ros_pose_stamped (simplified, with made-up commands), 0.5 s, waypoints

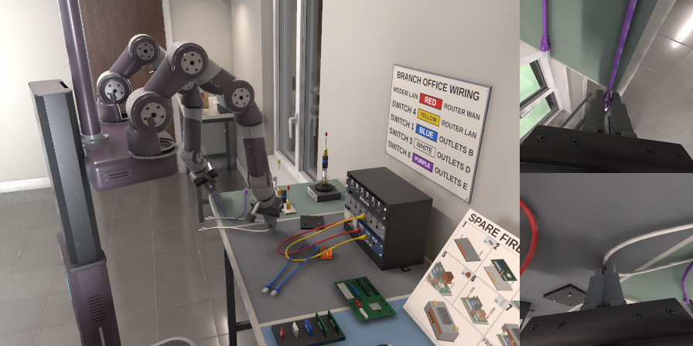R 440 -172 32, 34 23 -91, -57 82 0, 4. L 393 214 33, 45 32 -83, -89 22 -40, 12. Base. Camera -237 -1248 735, 47 80 -38, 86 -51 -2
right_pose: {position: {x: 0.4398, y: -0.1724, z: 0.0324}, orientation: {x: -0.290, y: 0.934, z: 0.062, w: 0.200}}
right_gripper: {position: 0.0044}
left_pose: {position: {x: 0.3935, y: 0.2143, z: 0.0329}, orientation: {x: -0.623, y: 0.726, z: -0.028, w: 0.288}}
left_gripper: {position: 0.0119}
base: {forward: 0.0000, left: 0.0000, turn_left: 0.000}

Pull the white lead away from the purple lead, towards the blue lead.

right_pose: {position: {x: 0.3548, y: -0.2425, z: 0.0326}, orientation: {x: 0.003, y: 0.977, z: -0.001, w: 0.211}}
right_gripper: {position: 0.0000}
left_pose: {position: {x: 0.3934, y: 0.2144, z: 0.0330}, orientation: {x: -0.623, y: 0.726, z: -0.029, w: 0.288}}
left_gripper: {position: 0.0000}
base: {forward: -0.0001, left: 0.0002, turn_left: 0.000}
